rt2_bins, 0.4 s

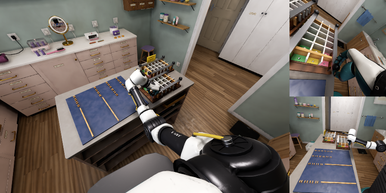R 527 -331 99, 0 -3 -100, -14 -99 3, 21, tips 14 29 124, 24 64 125, 7 64 125, -10 43 56, -22 42 51. Base. Head -26 48. Camera 65 -37 674, 60 -29 -75, -44 -90 0

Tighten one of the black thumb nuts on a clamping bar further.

0 128 128 128 128 128 128 204 123 105 136 130 139 132 128 138 132 128 128 128 128 128 128 128 128 128 128 128
